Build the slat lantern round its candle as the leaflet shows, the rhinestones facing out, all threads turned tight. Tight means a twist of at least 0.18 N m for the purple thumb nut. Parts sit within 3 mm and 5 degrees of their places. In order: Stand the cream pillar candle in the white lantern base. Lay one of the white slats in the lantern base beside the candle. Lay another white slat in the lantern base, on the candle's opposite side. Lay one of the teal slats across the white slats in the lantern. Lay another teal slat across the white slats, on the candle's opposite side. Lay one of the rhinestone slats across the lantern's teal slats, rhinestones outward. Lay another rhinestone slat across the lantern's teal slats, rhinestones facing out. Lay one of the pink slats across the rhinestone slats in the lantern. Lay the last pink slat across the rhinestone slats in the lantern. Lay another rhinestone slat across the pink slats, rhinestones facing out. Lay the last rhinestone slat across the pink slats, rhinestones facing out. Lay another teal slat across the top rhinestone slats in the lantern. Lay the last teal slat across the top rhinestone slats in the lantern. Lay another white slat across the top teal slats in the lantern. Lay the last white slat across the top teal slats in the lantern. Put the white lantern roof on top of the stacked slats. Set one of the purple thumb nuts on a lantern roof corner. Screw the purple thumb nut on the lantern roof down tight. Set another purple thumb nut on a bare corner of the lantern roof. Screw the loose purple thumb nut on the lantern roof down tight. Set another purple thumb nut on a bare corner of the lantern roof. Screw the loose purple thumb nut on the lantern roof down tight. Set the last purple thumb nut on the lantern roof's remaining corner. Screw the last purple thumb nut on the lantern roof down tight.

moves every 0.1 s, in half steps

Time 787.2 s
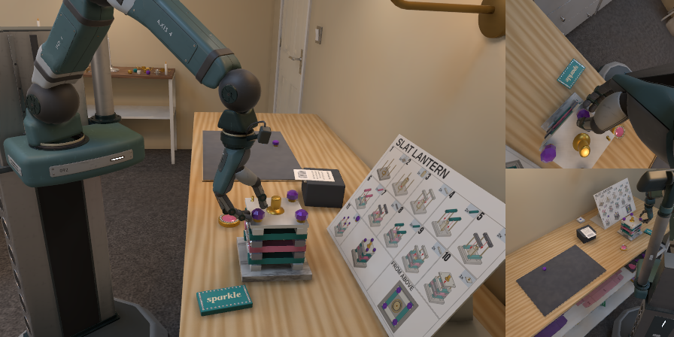C523 R504596424558580516423560479023t515527625i522565626m504565625e427495464

R507500483500396500500
R511500485500394500500
R514500488500392500500
R516500491500392500500
R518500494500390500500
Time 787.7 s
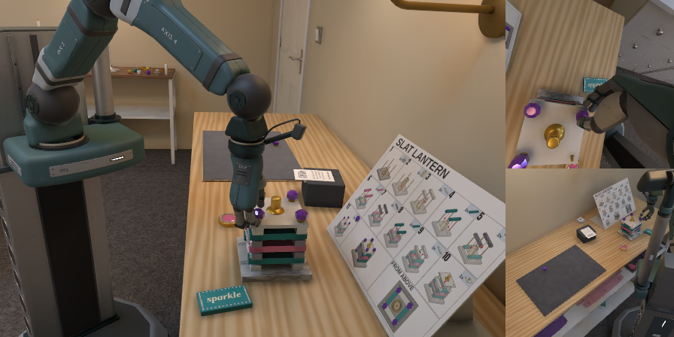C523 R506596422518580558476560424022t515528625i522566626m504565625e431500458

R520500500499388498500
R522500504499384498500
R520500508500384500500
R517500510500388500500
R510500510500406500500
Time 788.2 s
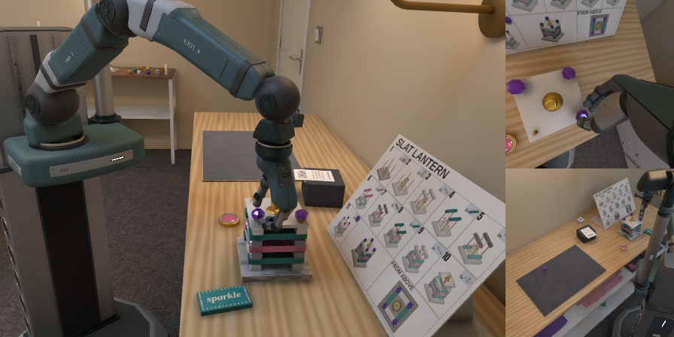C523 R509596423459580544554560441022t515528625i522566626m504565625e438508456

R505500511500426500500
R504500509500438500500
R504500509500440500500
R503500510500440500500
R503498510500440500500
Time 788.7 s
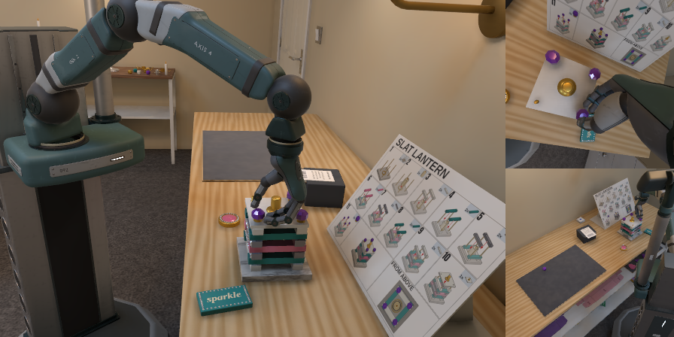C523 R509596425441580514578560482022t515528625i522566626m504565625e441510458

R500498510500440500500
R500500510500440500500
R498500511500442500500
R497500510500442500500
R494500509500440500500
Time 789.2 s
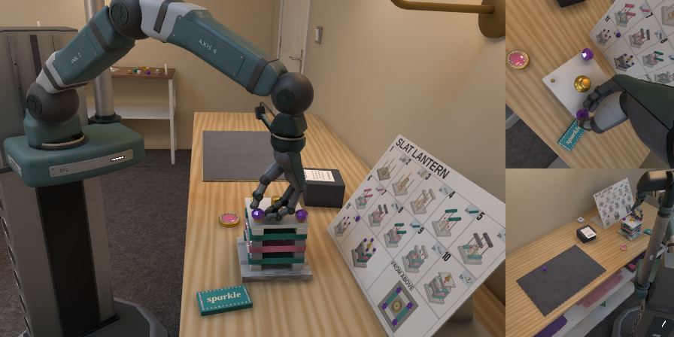C523 R509596426443580480576560526022t515528625i522566626m504565625e442509461

R496500508500444500500
R497500507500466500500
R500500503500488500500
hold
hold
R494506499t500507500i500494500m500495500
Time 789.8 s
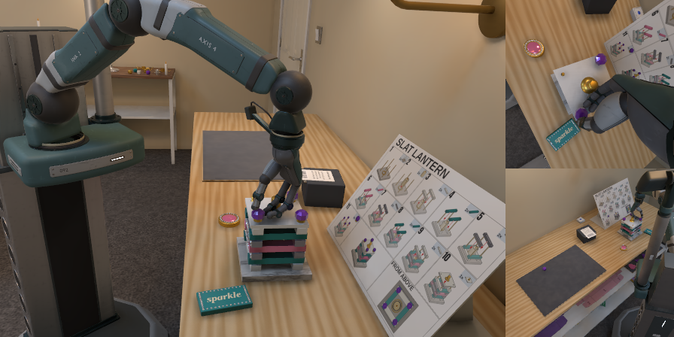C523 R509596427449580469569560541022t515528625i521565626m504565625e441508462

R492510499
R492510499t500506500i500496500m500495500
R493508497501502502500t500502499i500497499m500499500
R493508497501506502500t501507497i500495498
R495508496501510502500t501509497i500494498m500499499
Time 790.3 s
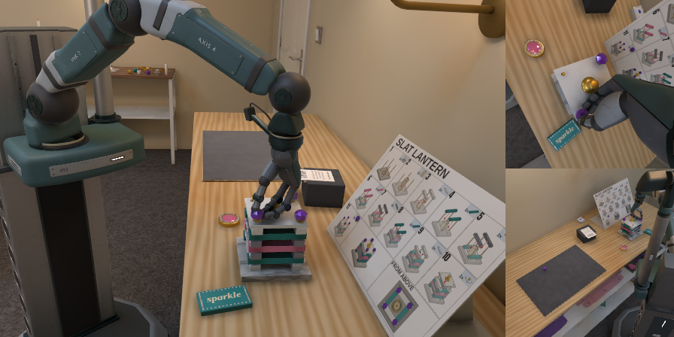C523 R509597427449580469569560540014t515532625i521561626m504561625e441508462

R497508495501526502500
R499506491501546502500t501507498
R500506486500576500500
R498506484500604500500
R496506481500616500500
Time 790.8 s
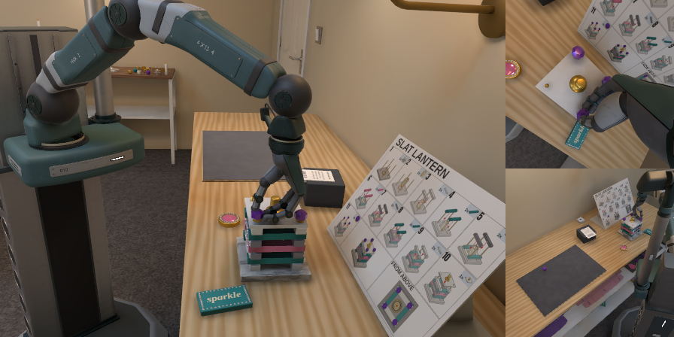C523 R509597426440580501580560499013t513533624i521561626m504561625e441510459

R492506481500618500500
R488506484500618500500
R485506486500618500500t504507499
R485506489500618500500
R484506494500616500500
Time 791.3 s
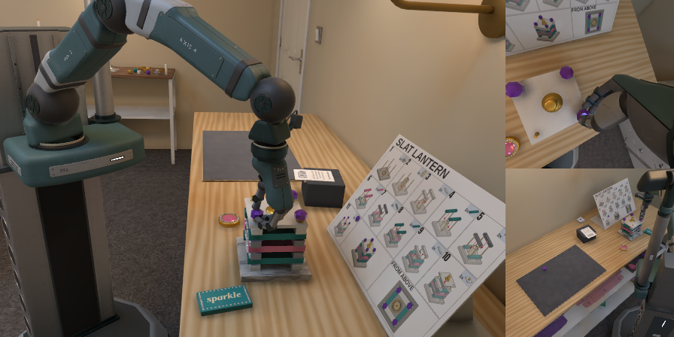C523 R508597423472580553537560429013t513533624i521560625m504561625e436506456

R483506497501616502500
R484506502501614502500
R485506506500610500500
R487506509500608500500
R491506511500608500500
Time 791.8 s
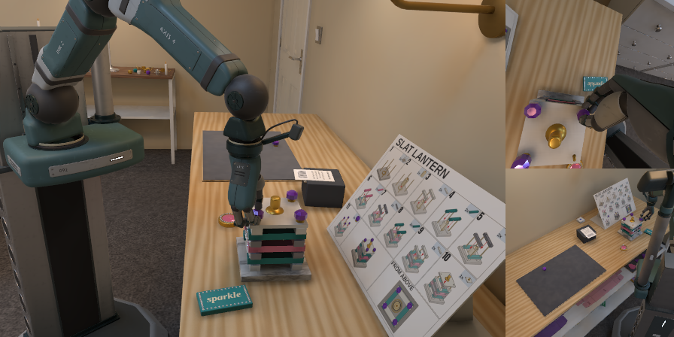C523 R505597423531580551459560431012t513534624i521560625m504562625e430499459

R492506513501608502500t505506499m500497499
R496506515501606502500
R499508516500604500500
R500506514500604500500
R504506512501596502500
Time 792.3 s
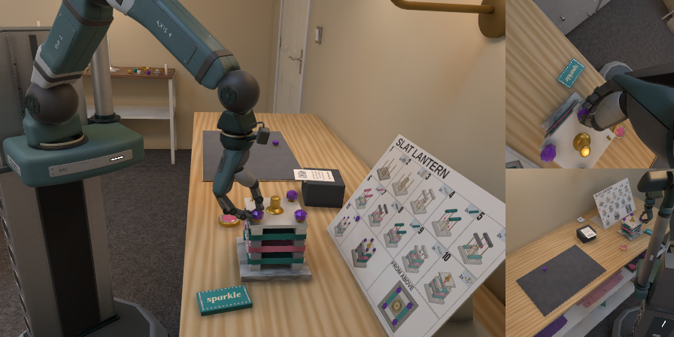C523 R504597425561579504421561494012t514534624i521561626m504562625e427495465

R506506508501560502500
R506506501500524500500
hold
hold
R503504498t503504499i499496499
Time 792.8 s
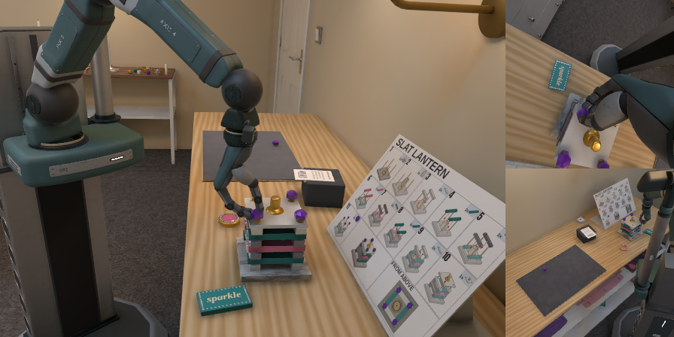C523 R504597426559580488422560515012t514534624i521561626m504562625e427494466

R500502497500498500500t501501500i500499500m500499500
R498500497500494500500t500499500i500501500m500501500
R497498495500484500500t500497500i500503500m500504500
R499500488501452502500t500496500i500504500
R501500484501416502500
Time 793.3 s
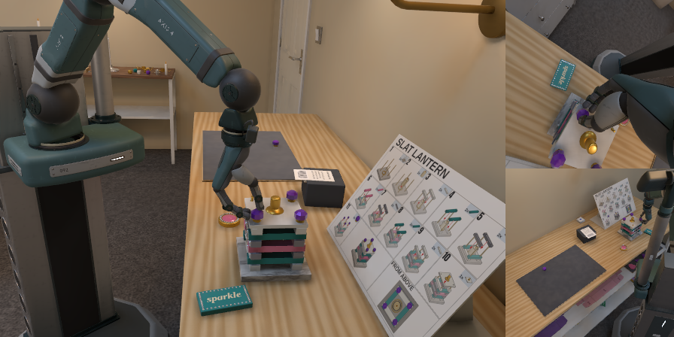C523 R503597425560580499420560501017t514531624i521564626m504564625e426494465

R506500481500400500500t501497500
R508500484499396498500
R511500485500394500500
R514500488500394500500
R516500491500392500500
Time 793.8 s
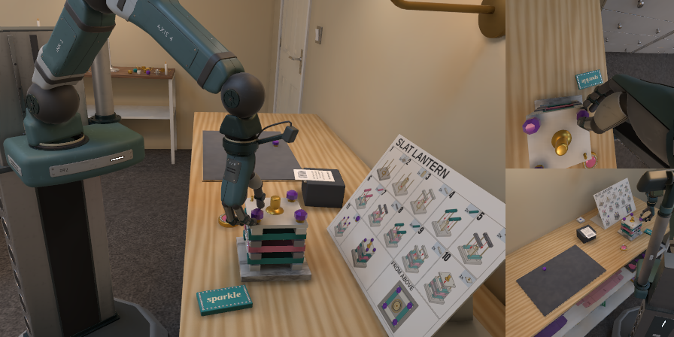C523 R505597423534580549454560435022t515528624i521565626m504565625e429498459

R518500494500390500500
R520500498499386498500
R520500503499384498500
R519500509500384500500
R515500511500388500500
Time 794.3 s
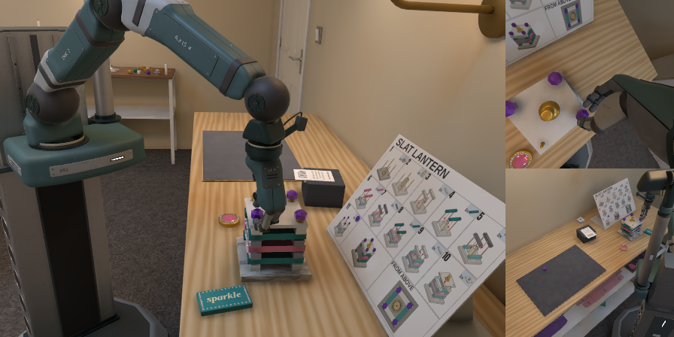C523 R508596423474580554535560428022t515528624i521565626m504565625e436506456

R513500511500406500500
R507500510500426500500
R504500509500438500500
R504500509500440500500
R503500510500440500500
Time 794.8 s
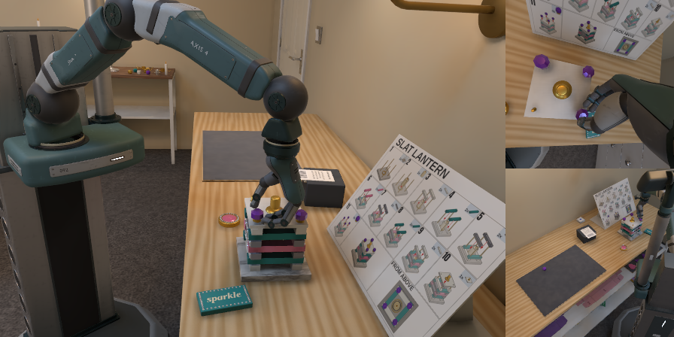C523 R509596425444580524573560469022t515528624i521565626m504565625e441510457

R503500510500440500500
R500500510500442500500
R500500510500442500500
R498500511500440500500
R495500511500440500500
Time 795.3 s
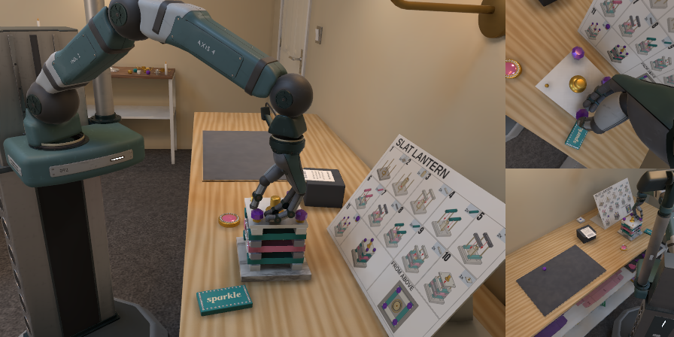C523 R509597426441580490579560513022t515528624i521565626m504565625e442510460

R495500511500440500500
R496498508500444500500
R498500504500466500500
R498500501
hold
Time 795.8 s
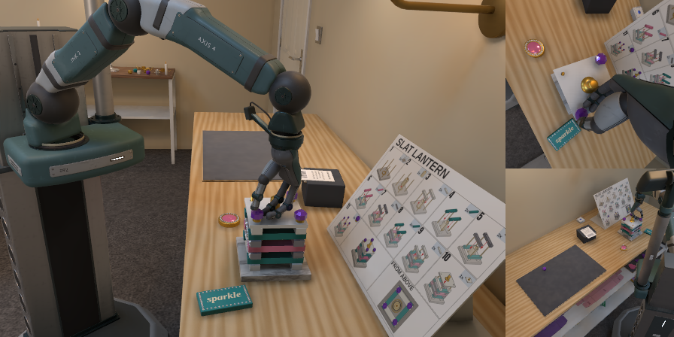C523 R509596427449580469569560541022t515528624i521565626m504565625e441508462

Ri500500499
Rt501506500i500494499m501496500
R496506501i500495500
R492510499m500496500
R492510499t500502500i500502500m500496500
R492508499t500499500m500496500
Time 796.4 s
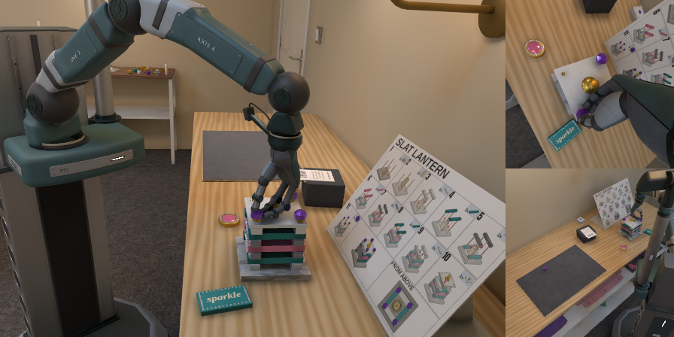C523 R508597427449580469569560541013t515533625i521561625m504560625e441507462

R493508497501504502500m500495500
R493510497501510502500t500503499i500497499m500499499
R494510495501526502500t501507498i500495499m500498499
R494508492501544502500
R496508488501576502500
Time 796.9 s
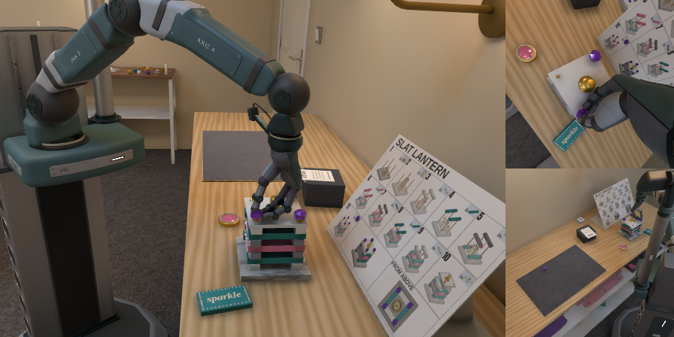C523 R508597427444580479575560527012t514533624i521560625m504560625e441508461

R496508483501604502500
R492508481501616502500
R490508483501618502500
R487508485500618500500
R484506487500618500500
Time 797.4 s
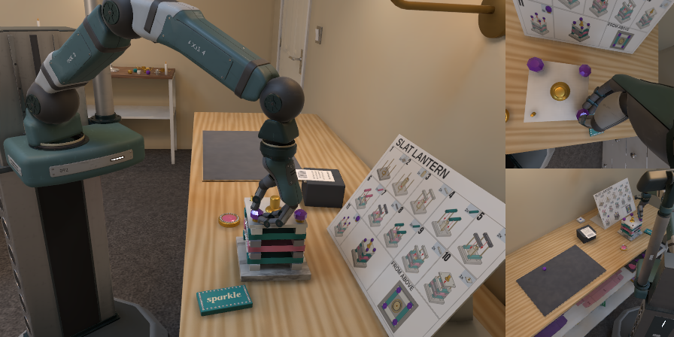C523 R508597424453580537563560451012t514533624i521560625m504560625e439508457

R481506491501616502500
R481506494501616502500
R482506498500614500500
R482506503500612500500
R485506506500610500500
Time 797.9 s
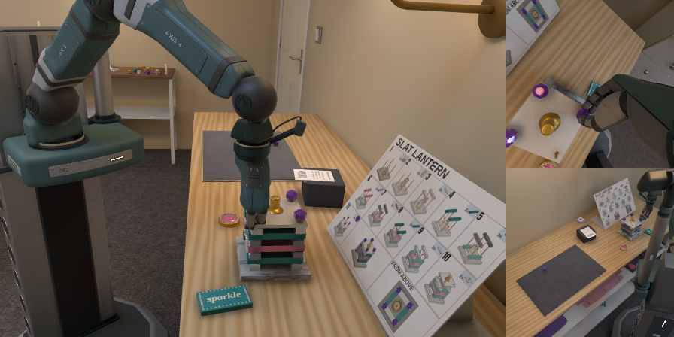C523 R506597423509580559489560421012t514533624i521560625m504560625e432501458

R487506509501608502500
R488506511501606502500
R492506513500606500500t504507498
R495506513500606500500
R496506512501604502500
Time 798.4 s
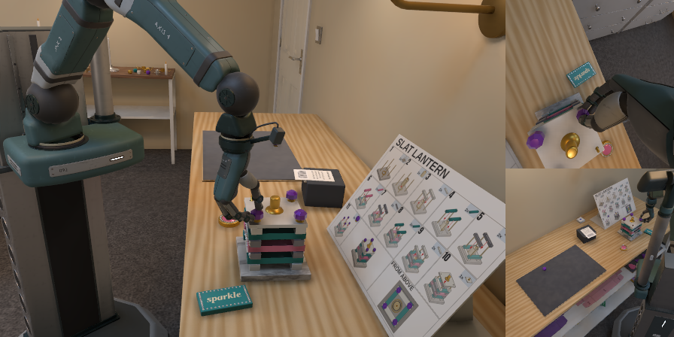C523 R504597425555580526428560466012t514533624i521559625m504560625e427495463

R501506512501602502500
R504506512500596500500
R505506507500560500500
R506506501500524500500
R505506497
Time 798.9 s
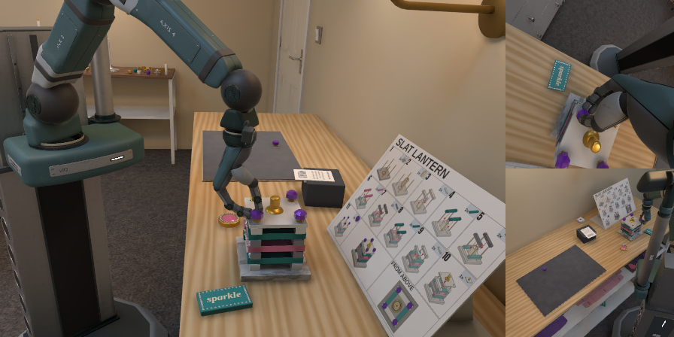C523 R503597426559580488422560515011t515534624i521559625m504560625e427494466

hold
Rt502505499
R502504496500500500500t501502500i500499500m500499500
R502502496500498500500t500499500i500501500m500501500
R499500496500494500500t500497500i500503500m500504500
R498498494500484500500t501497500i500504500
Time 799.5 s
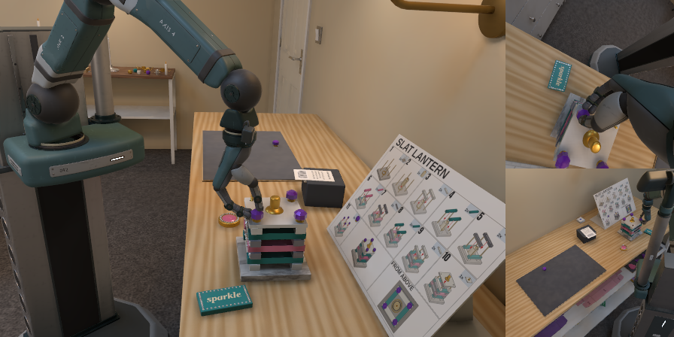C523 R503597426559580490421560514014t514532624i521561625m504562625e427494466

R500498490500450500500i500503500
R501498484500416500500
R504498482500400500500t500499500i500501500m500501500
R510498483500396500500i500501500
R511500485500394500500t500499500i500502500
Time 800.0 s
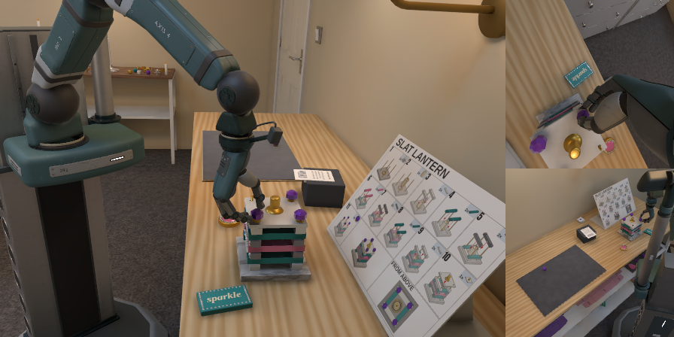C523 R504596424551580532432560458019t515530624i521564625m504565625e427496462

R514500488500392500500t500499500
R516502491500392500500
R518500494500390500500
R519500499499386498500
R520500503499386498500
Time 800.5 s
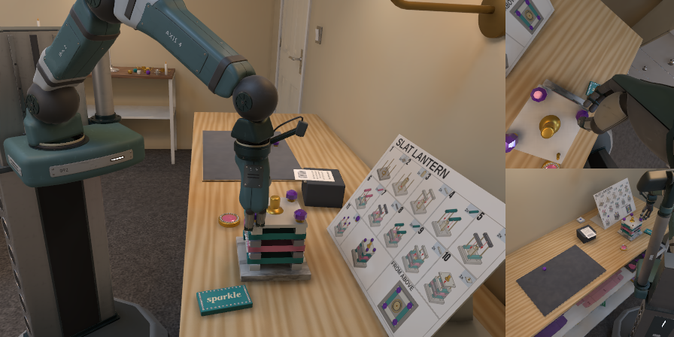C523 R507597423499580560501560420021t515529624i521565625m504565625e433503457

R519500509500384500500
R517500510500386500500
R513500511500406500500
R507500510500428500500
R504500509500438500500
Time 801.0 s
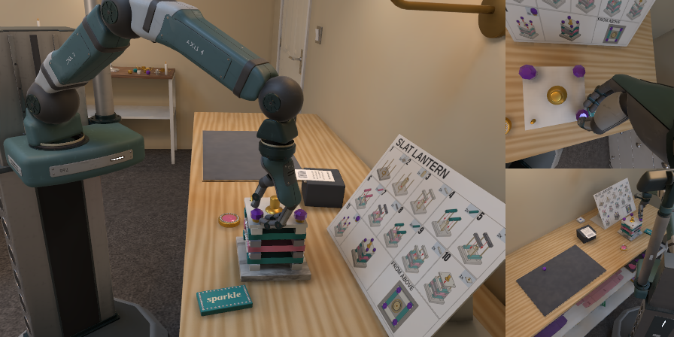C523 R509597424451580536564560453021t515529624i521565625m504565625e439509457

R504500509500440500500
R503500510500440500500
R501500512500440500500
R500500510500440500500
R500500510500440500500
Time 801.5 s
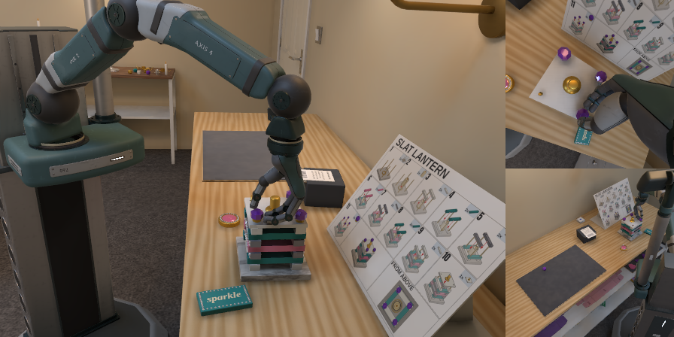C523 R509597426440580504580560495021t515529624i521565625m504565625e441510459

R500500510500440500500
R497500510500442500500
R494500509500442500500
R494498509500444500500
R497498507500464500500
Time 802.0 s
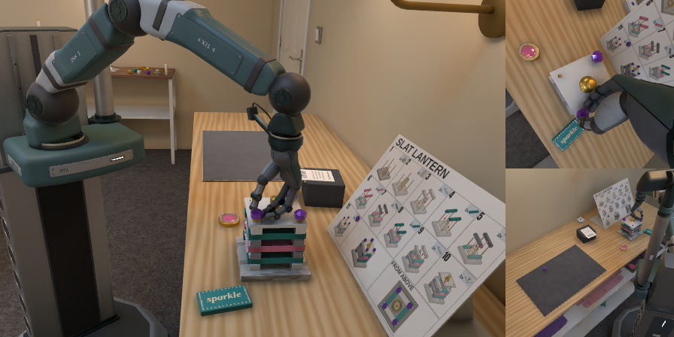C523 R508597427447580472571560537021t515529624i521565625m504565625e441508462

hold
hold
Ri501500501
hold
Rt501504500i501496500m501495500
R494508499i501494500
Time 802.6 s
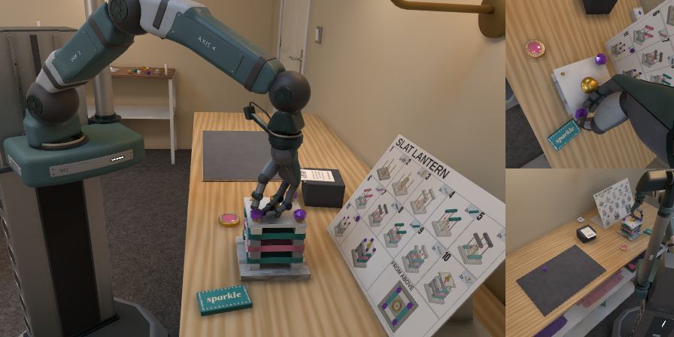C523 R509596427449580469569560541019t515530624i521564626m504564625e441507462

R492510499i500494500m500495500
R492510499t500503501i500500499m500495500
R492508499501502502500t500498500i500501499m500495500
R493508497501504502500t500499500i500498500m500499500
R495510496501510502500t500503499i500495500m500498499
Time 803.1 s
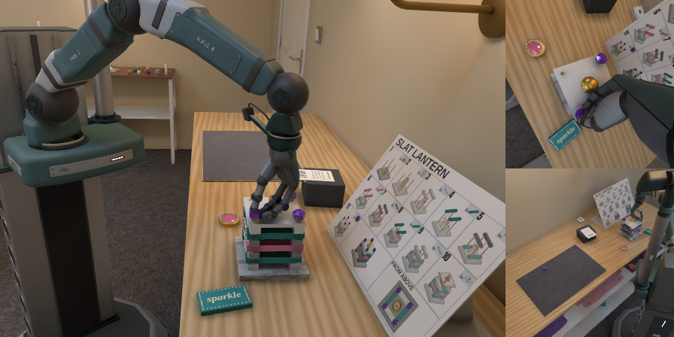C523 R508597427449580469569560540013t516531624i521561625m504558626e441507462

R497508495501526502500t500507499i500494499m500499499
R497506492500546500500t501508498
R498506487500576500500
R497506482501602502500t502507498
R496506481501616502500
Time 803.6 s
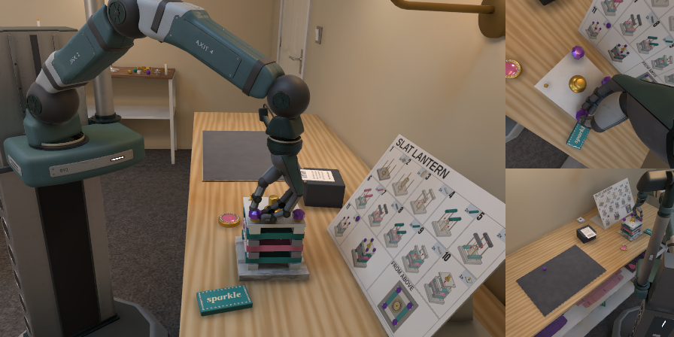C523 R508597426440580501580560499012t514532624i521559626m504559625e441509459

R492506481500620500500
R488506484500618500500
R486506488500618500500
R486506490500618500500t504507499
R485504496500616500500
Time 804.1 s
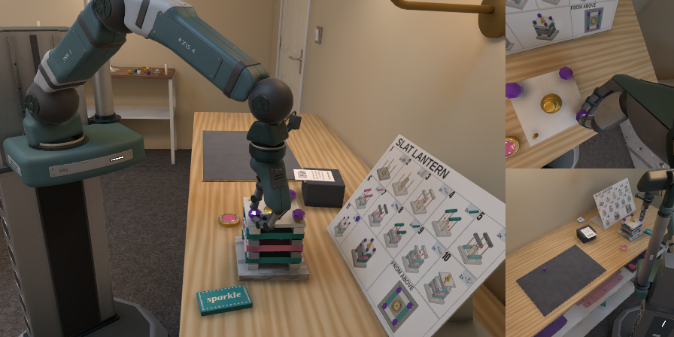C523 R507597424473580553537560429012t513532624i521558625m504559625e436506456

R486506500500614500500
R485506503500612500500
R486506508501610502500
R488508511501610502500
R490508514500608500500t502504499
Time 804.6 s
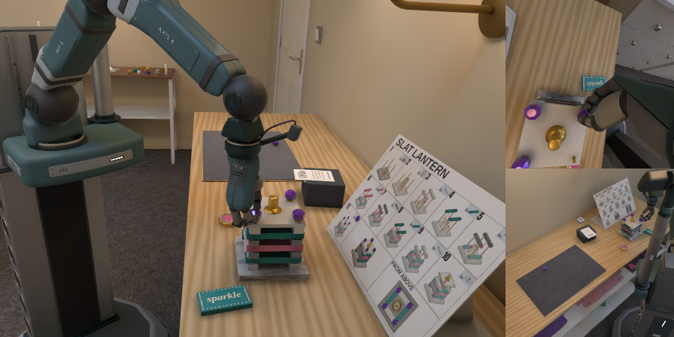C523 R504597423531580551459560432010t514534624i521557625m504561625e429498459

R494508516500606500500
R498508518501604502500
R503508518501604502500
R507508517500604500500
R509508516500596500500
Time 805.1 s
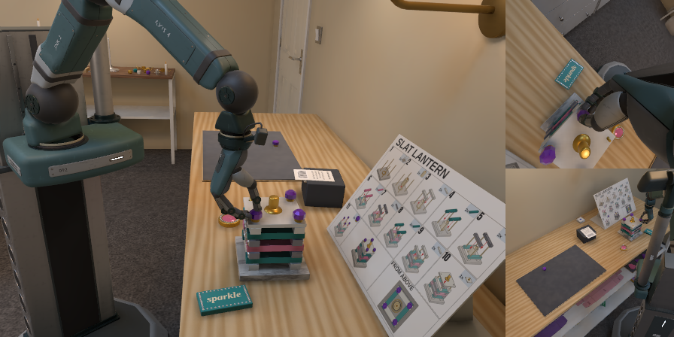C523 R503597425560580504420560494010t514534624i521558625m504561626e426494465

R510508510500560500500
R510508503500524500500
hold
hold
R506504498i500497499m500497499
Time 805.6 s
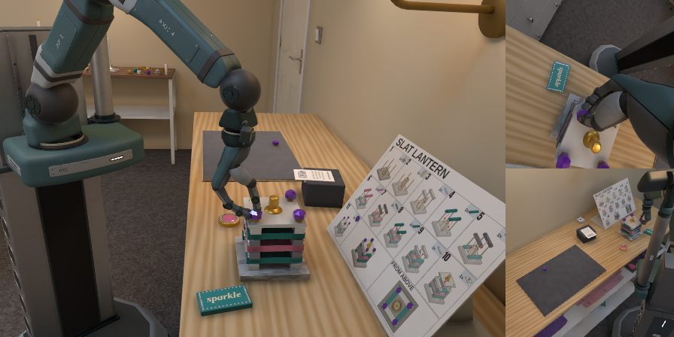C523 R503597426559580488422560516010t515534624i521558625m504561626e427494466

R504502499500498500500t500501500i500499500m500499500
R503500498500494500500t500499500i500501500m500501500
R499498496500484500500t500496500i500503500m500503500
R500498490499450498500t500495500i500505500m500505500
R503500483500416500500
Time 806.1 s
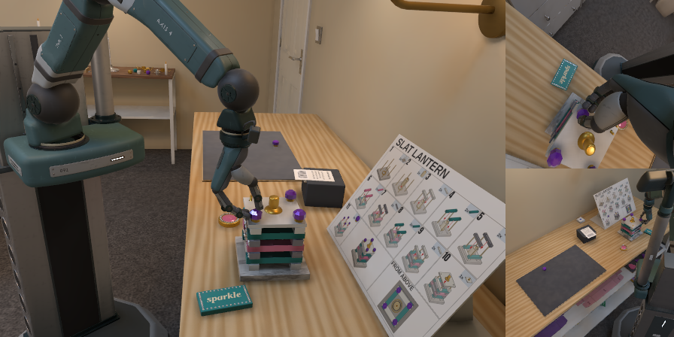C523 R503597425560580505420560494018t515530624i521562625m504565626e426494465

R504500482500400500500i500504500
R508500484500396500500
R511500485500394500500t500499500m500500499
R515500487500392500500m500499499
R517500490499392498500
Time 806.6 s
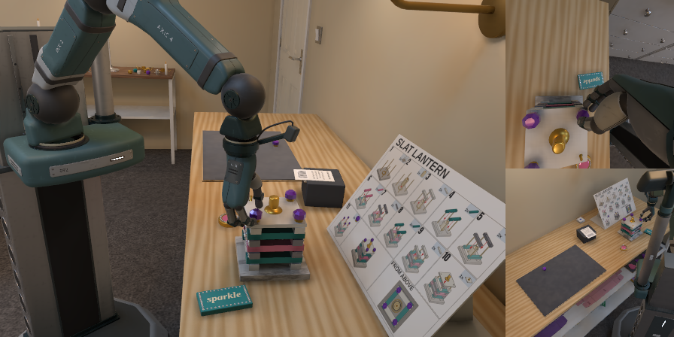C523 R505597423529580553461560430021t515529624i521565625m504566625e429498460

R518500494499390498500
R519500499500388500500
R520500503500386500500
R519500509500384500500
R515500511500386500500
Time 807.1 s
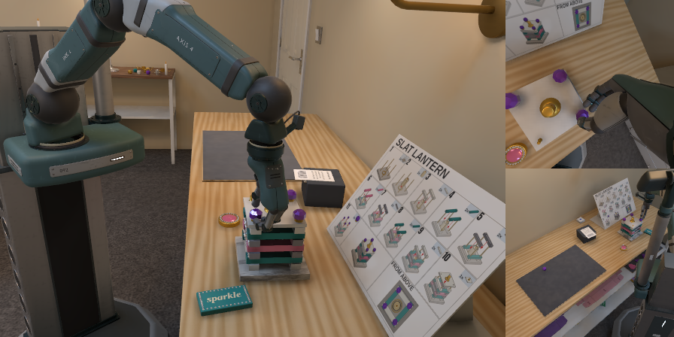C523 R507597424468580551542560432021t515529624i521565625m504565625e436506456

R510500510500406500500
R507500510499428498500
R504500509500438500500
R504500509500440500500
R504502509500440500500
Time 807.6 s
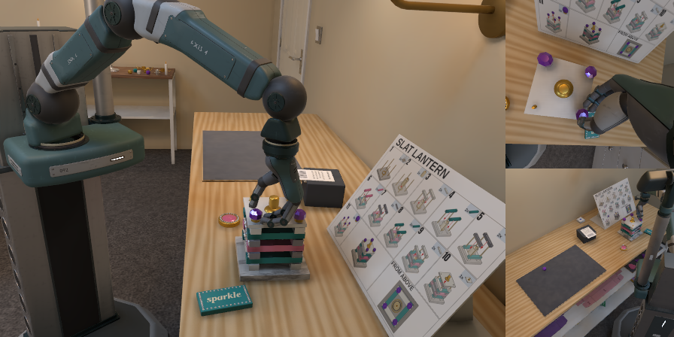C523 R508597425443580520575560473021t515529624i521565625m504565625e440509458

R503500510500440500500
R500498510500440500500
R500500510500440500500
R498500511500440500500
R496500512500442500500
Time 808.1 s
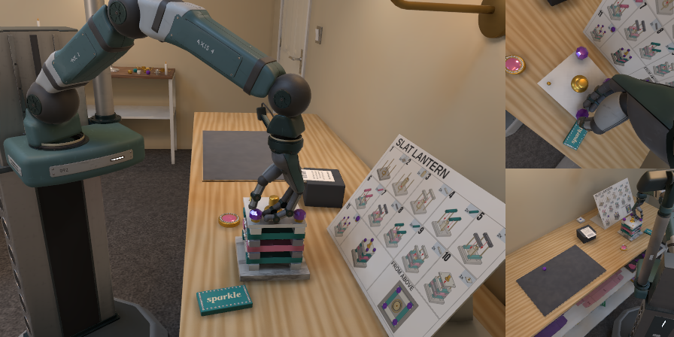C523 R508597427441580487578560518021t515529624i521565625m504565625e441509460

R495498511500442500500
R496500508500444500500
R496500505500466500500
R498500501501488502500
hold
